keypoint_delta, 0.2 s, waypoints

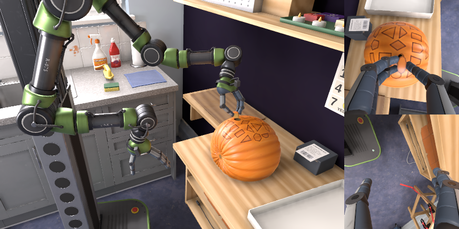R -96 712 771, 31 95 -2, 95 -31 0, 126, tips 0 -75 146, 12 74 147, -12 74 147. L 259 551 932, 31 85 -43, -91 13 -40, 13, tips 0 16 145, 12 -14 146, -12 -13 147. Base. Camera 778, 0 52 86, 100 1 0

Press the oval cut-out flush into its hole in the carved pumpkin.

R500500500500500500500500500i500500500m500500500 L501505499511498504488501494t500492498i500506498m500508496 B500500500
